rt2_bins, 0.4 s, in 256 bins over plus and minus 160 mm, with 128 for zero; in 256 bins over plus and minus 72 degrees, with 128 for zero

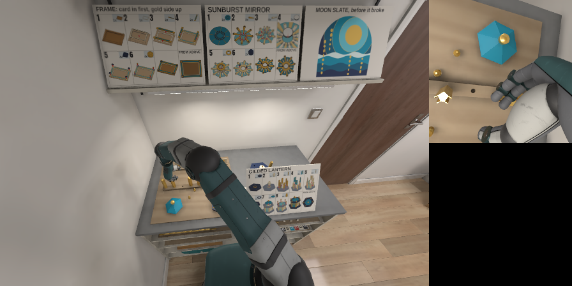R 534 403 989, 57 -25 -79, -68 40 -62, 36, tips 15 21 125, 24 72 125, 7 72 126. Base. Camera 23 174 1706, 74 1 -68, 1 -100 0

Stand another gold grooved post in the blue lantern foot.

0 115 189 125 125 129 177 160 128 128 128 128 128 128 128 128 128 128 128 128
